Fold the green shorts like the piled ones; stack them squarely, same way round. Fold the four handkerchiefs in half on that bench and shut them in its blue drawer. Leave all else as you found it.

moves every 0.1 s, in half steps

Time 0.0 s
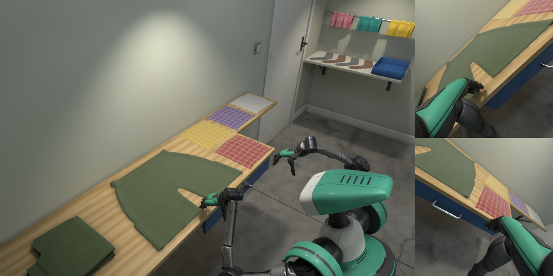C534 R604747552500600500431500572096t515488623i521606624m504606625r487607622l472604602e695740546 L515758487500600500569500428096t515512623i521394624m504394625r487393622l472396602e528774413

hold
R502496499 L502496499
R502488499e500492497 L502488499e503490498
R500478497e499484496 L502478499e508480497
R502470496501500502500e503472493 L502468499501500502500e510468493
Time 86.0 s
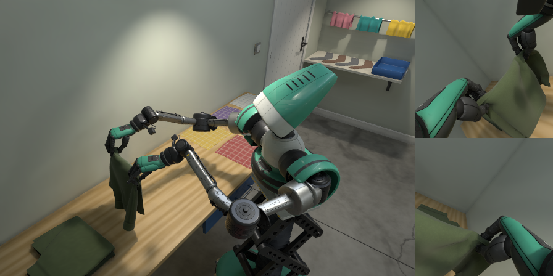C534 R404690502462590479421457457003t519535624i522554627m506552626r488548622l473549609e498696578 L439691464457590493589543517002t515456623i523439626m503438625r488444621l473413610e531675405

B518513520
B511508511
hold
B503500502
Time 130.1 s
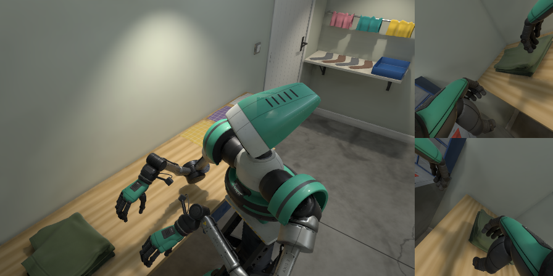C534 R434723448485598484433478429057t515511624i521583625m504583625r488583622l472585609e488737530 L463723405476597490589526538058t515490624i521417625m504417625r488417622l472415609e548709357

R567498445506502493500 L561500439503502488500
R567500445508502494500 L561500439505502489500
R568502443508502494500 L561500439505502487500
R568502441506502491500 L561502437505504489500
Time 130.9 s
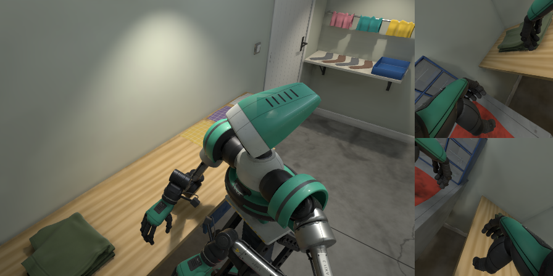C534 R461724427494600494429492430057t515511624i521583625m504583625r488583622l472585609e483737507 L488724382490599496593511535058t515490624i521417625m504417625r488417622l472415609e585697344

R565510440506502493500e500494436 L565510440505502489500
R559512445506502493500e484484451 L559510447505502489500
R551510453506502493500e470474464 L553510453504502491500
R539510467503502495500e469474474 L539508467502502492500
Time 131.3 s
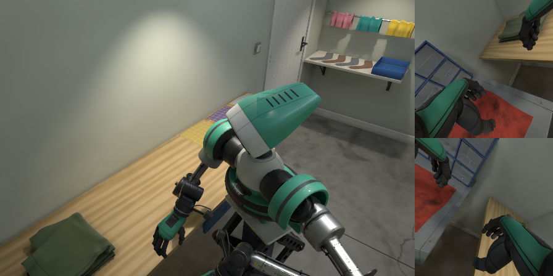C534 R474727415498600499428498431057t515511624i521583625m504583625r488583622l472585609e480734496 L501727370497600499594503534058t515490624i521417625m504417625r488417622l472415609e604682346

R526506478503500497500e475480484 L529508476
R513504489e485488492 L513504489
hold
L500500500
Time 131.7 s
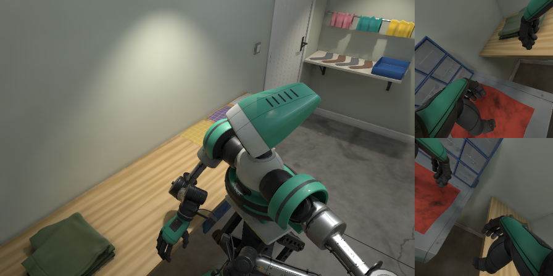C534 R477728412499600500428500431057t515511624i521583625m504583625r488583622l472585609e477731494 L504728367499600500594501533058t515490624i521417625m504417625r488417622l472415609e609677347

hold
R500500500
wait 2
R500502500
hold
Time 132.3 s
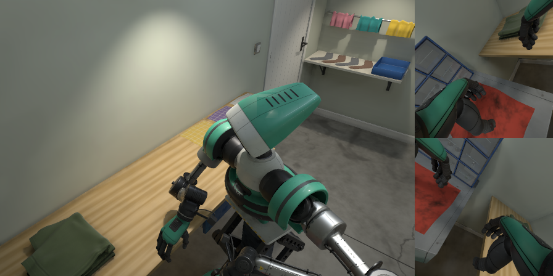C534 R477728412500600500428500431057t515511624i521583625m504583625r488583622l472585609e477732494 L504728367499600500594501533058t515490624i521417625m504417625r488417622l472415609e609677347

hold
hold
B497500497
B488499487
R501498502 B474499472
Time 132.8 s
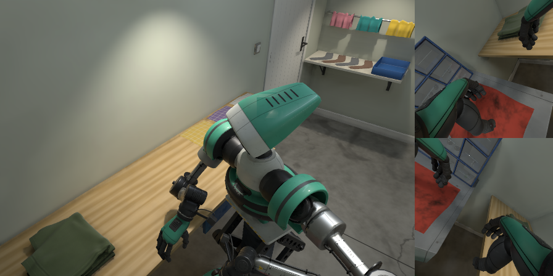C534 R477728414500600501427500432057t515511624i521583625m504583625r488583622l472585609e479732496 L504728368500600500595500532058t515490624i521417625m504417625r488417622l472415609e609677347

L507496506500500500500 B460499458
B449499446
L509494506 B442499437
B437500431
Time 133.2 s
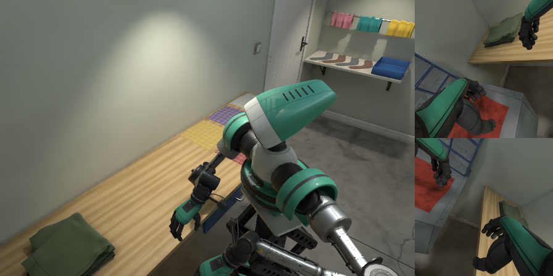C534 R488728437500600500418500443057t515511624i521583625m504583625r488583622l472585609e501732517 L508728388500600500598500518058t515490624i521417625m504417625r488417622l472415609e608677351

B435500430
B437500432
B443500438
B451499448
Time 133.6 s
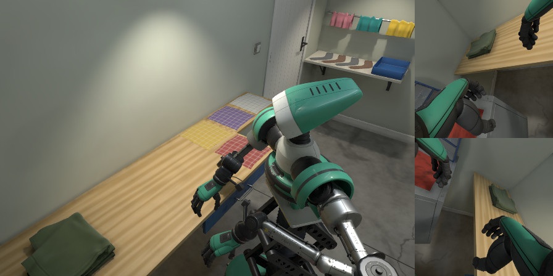C534 R507728463500600500408500460057t515511624i521583625m504583625r488583622l472585609e535732539 L517728411499600500600501499058t515490624i521417625m504417625r488417622l472415609e607677356

B463499460
B476499474
B490499488
B497496494
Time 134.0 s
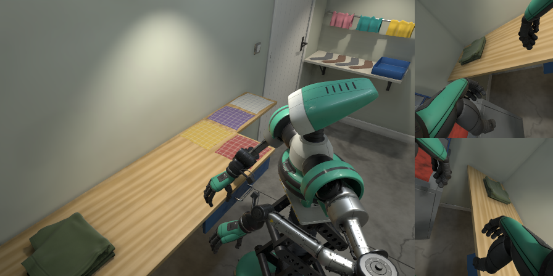C534 R517728473499600500405499468057t515511624i521583625m504583625r488583622l472585609e550732547 L522728421499600500600501490058t515490624i521417625m504417625r488417622l472415609e607677358

B499490490
B497483482
B495476475
B493470468
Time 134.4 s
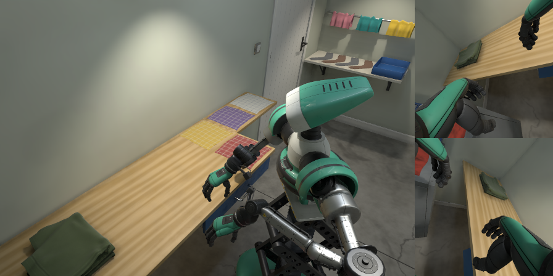C534 R515728483500600501404500473057t515511624i521583625m504583625r488583622l472585609e553732556 L518728431500600500599500486058t515490624i521417625m504417625r488417622l472415609e602677365

B492464461
B491459455
B490455450
B489451445
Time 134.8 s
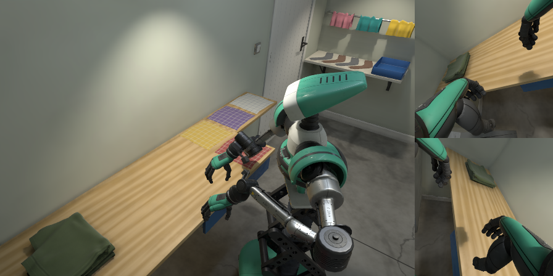C534 R517728507500600501401500483057t515511624i521583625m504583625r488583622l472585609e565732579 L515728455500600500597500475058t515490624i521417625m504417625r488417622l472415609e589677383

B487447441
B486444439
B486442437
B486441435
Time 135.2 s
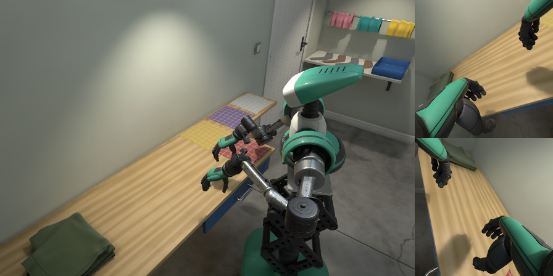C534 R527728550500600500400500502057t515511624i521583625m504583625r488583622l472585609e585732608 L515728500500600500590500457058t515490624i521417625m504417625r488417622l472415609e575677411

B485441435
B485442436
B486444438
B487446440
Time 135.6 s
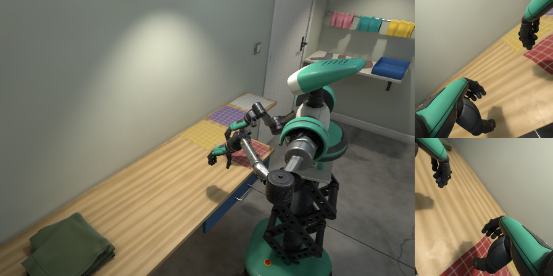C534 R545728589500600500402500521057t515511624i521583625m504583625r488583622l472585609e612732635 L523728541500600500581500441058t515490624i521417625m504417625r488417622l472415609e565677443

B488449444
B489453448
B490458453
B491463459
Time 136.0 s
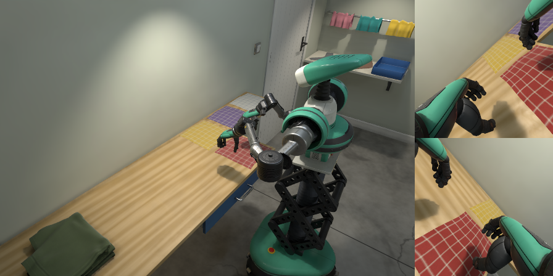C534 R564728618500600500406500535057t515511624i521583625m504583625r488583622l472585609e638732653 L535728574500600500571500430058t515490624i521417625m504417625r488417622l472415609e562677471

B493468465
B495475472
B496481479
B498488487
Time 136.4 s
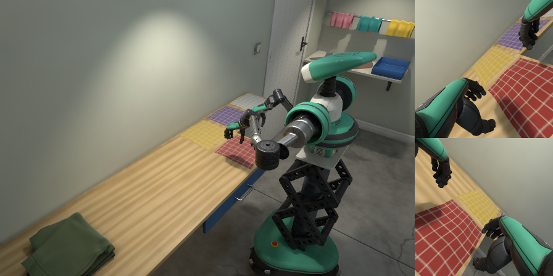C534 R577728632500600500410500543057t515511624i521583625m504583625r488583622l472585609e653732661 L544728591500600500565500424058t515490624i521417625m504417625r488417622l472415609e562677486

hold
hold
hold
E507506
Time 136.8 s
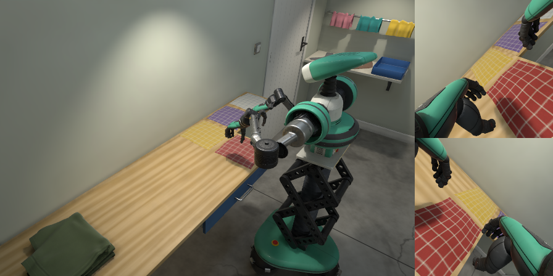C534 R578728634500600500410500544057t515511624i521583625m504583625r488583622l472585609e655732662 L545728593500600500564500423058t515490624i521417625m504417625r488417622l472415609e562677488

E527522
E549540
E559548
E548538
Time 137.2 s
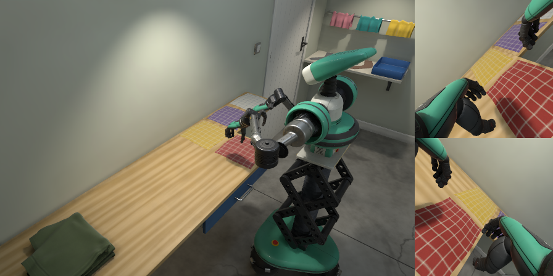C534 R578728634500600500410500544057t515511624i521583625m504583625r488583622l472585609e654732662 L545728593500600500564500423058t515490624i521417625m504417625r488417622l472415609e562677488

hold
hold
hold
hold
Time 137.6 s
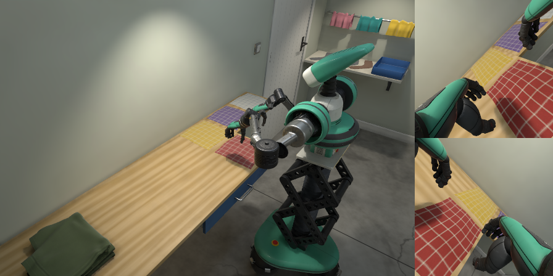C534 R578728634500600500410500544057t515511624i521583625m504583625r488583622l472585609e654732662 L545728593500600500564500423058t515490624i521417625m504417625r488417622l472415609e562677488

hold
hold
R499506501 L499506501
R497512503 L498512504
R497522505 L498522504
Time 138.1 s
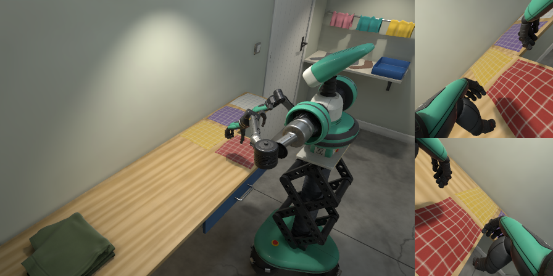C534 R577729634500600500410500544057t515511624i521583625m504583625r488583622l472585609e655732662 L545729593500600500564500423058t515490624i521417625m504417625r488417622l472415609e562678488

R495530507 L497528505
R494536508 L495536507
R493540507 L494540508
R494544505 L495544507
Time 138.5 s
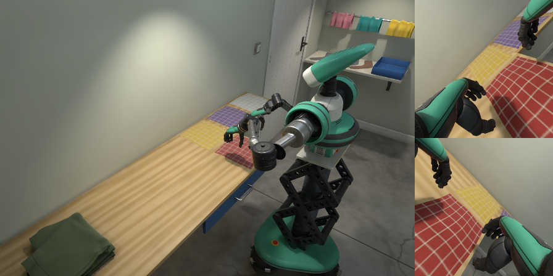C534 R576737635500600500410500544057t515511624i521583625m504583625r488583622l472585609e659734662 L544737595500600500564500423058t515490624i521417625m504417625r488417622l472415609e561681490

R495544507 L495542507
R497542505 L497542505
R496542504 L497542505
R497544503 L497544503
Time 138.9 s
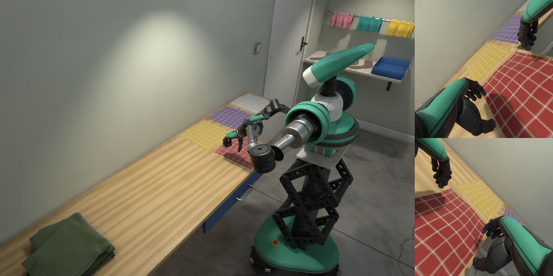C534 R575745636500600500410500544057t515511624i521583625m504583625r488583622l472585609e664735662 L543745596500600500564500423058t515490624i521417625m504417625r488417622l472415609e560686491

R497544503 L499544501
R499544501 L500542500
R500542500 L500542500
R500538500 L500538500
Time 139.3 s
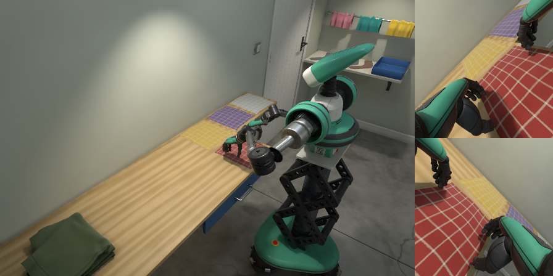C534 R575756637500600501410500544057t515511624i521583625m504583625r488583622l472585609e668737662 L543755596500600500564500423058t515490624i521417625m504417625r488417622l472415609e560689492

R500534500 L500534500
R500526500499500501500 L501526499
R501518501 L500518500
L500508500
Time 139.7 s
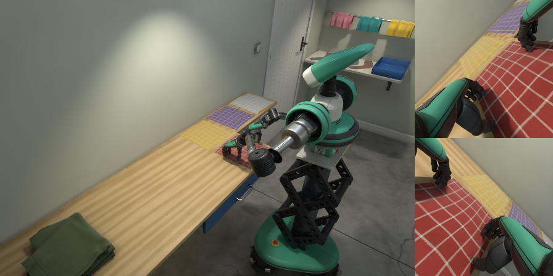C534 R575760637500600500410500544057t515511624i521583625m504583625r488583622l472585609e671738661 L543760596500600500564500423058t515490624i521417625m504417625r488417622l472415609e560692493

R500502500
hold
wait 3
R503498500 L501500501
hold
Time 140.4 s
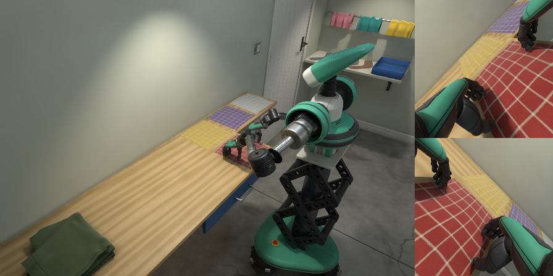C534 R575761637500600500410500544057t515511624i521583625m504583625r488583622l472585609e671738661 L543760596500600501564501423058t515490624i521417625m504417625r488417622l472415609e560692493

L501500501
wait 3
R501500501 L500500500
R501502501 L500504500
R500504500 L500506500
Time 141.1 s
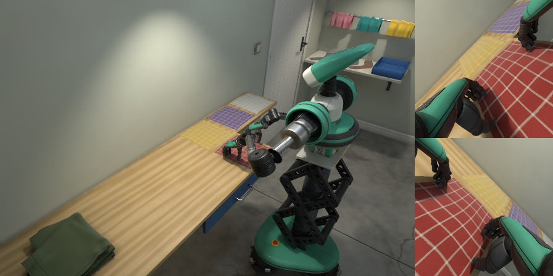C534 R575761637500600500410500544057t515511624i521583625m504583625r488583622l472585609e671738661 L543761596500600501564501423058t515490624i521417625m504417625r488417622l472415609e560693493

R500506500 L500506500
R500506500 L500504500
R500506500 L501506499
hold
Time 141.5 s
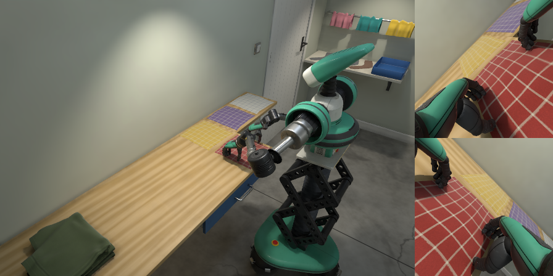C534 R575762637500600500410500544057t515511624i521583625m504583625r488583622l472585609e672738661 L543762596500600501564501423058t515490624i521417625m504417625r488417622l472415609e560693494

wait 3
R500502500
R500504500
Lt499500500
R500504500t501500500
R500506500i501500500 L500506500m500501501
hold
hold
Rt501503500i500497500m500498500r500497500l500496500 L501506499499500499500t500496500i500503500m500503500r500503500l500503500
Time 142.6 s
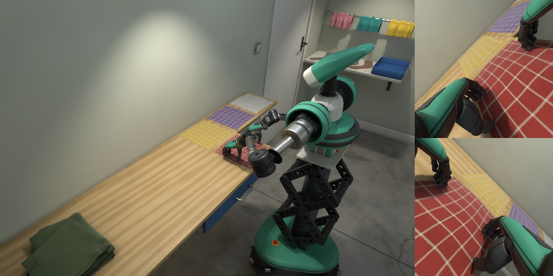C534 R575762637499600500410499544057t515511624i521583625m504583625r488583622l472585609e672738661 L543762596499600501564501423058t515490624i521417625m504417625r488417622l472415609e560693494

Rt500505500i500495500m500495500r500495500l500493500 Lt500495500i500505500m500505500r500505500l500505500
Ri500495500r500495500 Lt500495500i500505500r500505500l500505500
R500504500t500505500i500495500m500496500r500495500l500494500 Lt500495500i500505500m500505500r500505500l500505500
Rt500505500i500495500m500496500r500495500l500494500 Lt500495500i500505500m500505500r500505500l500505500
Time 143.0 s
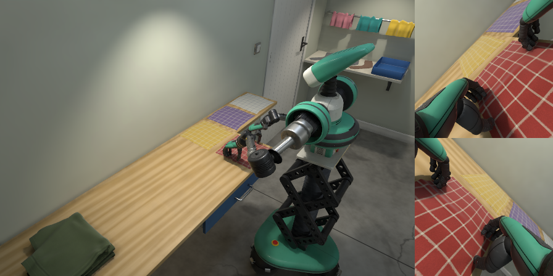C534 R575762637499600500410500544048t515515624i521578625m504578625r488577622l472577609e672738661 L543762596500600501564501423048t515486624i521422625m504423625r488423622l472422609e560693494

Ri500495500m500496500r500495500l500494500 Li500505500m500505500r500505500l500505500
Rt500504500i500495500m500496500r500494500l500494500 L499504499t501496500i500505500m500505500r500505500l500505500
R500506500t500504500i500495500m500496500r500494500l500494500 Lt501496500i500505500m500505500r500505500l500505500
Rt500504500i500495500m500496500r500494500l500495500 L499506499t500495500i500505500m500505500r500505500l500505500
